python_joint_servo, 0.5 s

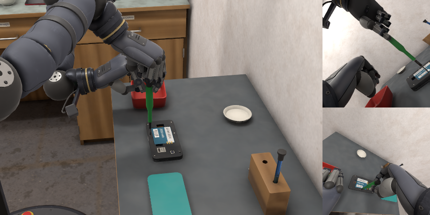R joints 36 36 -75 123 6 -89 79, 425 -93 1022, 3 -1 -100, 100 -5 3, 1, tips 15 37 124, 16 61 125, 7 45 63, -10 43 56, -22 42 51. L joints 13 10 -85 77 -82 -93 102, 418 22 961, 83 26 -49, -51 2 -86, 0, tips 21 -44 81, 17 -48 124, 6 -44 74, -10 -40 66, -23 -38 60. Torso joints 920. Base. Camera 509 -868 1489, -6 83 -56, 100 7 -1
right.servo_j([0.628, 0.623, -1.304, 2.139, 0.102, -1.561, 1.378])
right.gripper.move(0.001)
right.move_thumb(0.015, 0.037, 0.124)
right.move_index(0.016, 0.061, 0.125)
right.move_middle(0.007, 0.045, 0.063)
right.move_ring(-0.010, 0.043, 0.056)
right.move_little(-0.022, 0.042, 0.051)
left.servo_j([0.224, 0.180, -1.486, 1.348, -1.425, -1.630, 1.789])
left.gripper.move(0.000)
left.move_thumb(0.021, -0.044, 0.081)
left.move_index(0.017, -0.048, 0.124)
left.move_middle(0.006, -0.044, 0.074)
left.move_ring(-0.010, -0.040, 0.066)
left.move_little(-0.023, -0.038, 0.060)
torso.move(0.920)
base.move(0.000, 0.000, 0.000)

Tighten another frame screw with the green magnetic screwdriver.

right.servo_j([0.597, 0.515, -1.282, 2.084, 0.042, -1.770, 1.533])
right.gripper.move(0.000)
right.move_thumb(0.018, 0.055, 0.117)
right.move_index(0.019, 0.044, 0.118)
right.move_ring(-0.010, 0.042, 0.056)
right.move_little(-0.021, 0.041, 0.051)
left.servo_j([0.224, 0.177, -1.486, 1.341, -1.425, -1.629, 1.793])
left.move_index(0.017, -0.048, 0.125)
left.move_middle(0.006, -0.044, 0.075)
torso.move(0.921)
